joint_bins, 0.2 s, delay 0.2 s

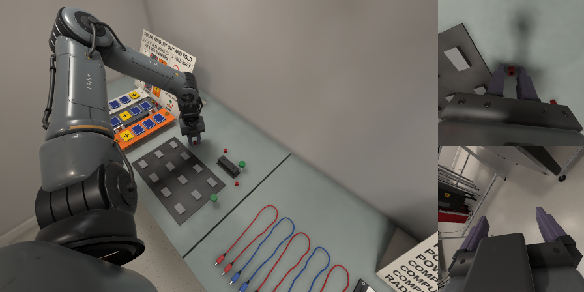R joints -55 56 -92 135 -72 -93 13, -416 -257 949, -78 -20 -59, 15 86 -49, 94. L joints 8 111 -50 104 -45 11 2, 257 628 801, 0 0 -100, 100 -9 0, 26. Torso joints 336. Base. Head 72 52. Camera 184 71 1462, 20 59 -78, 95 -32 0

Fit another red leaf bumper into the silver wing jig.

128 128 128 128 128 128 128 255 128 128 128 128 128 128 128 0 128 128 128 128 128 128
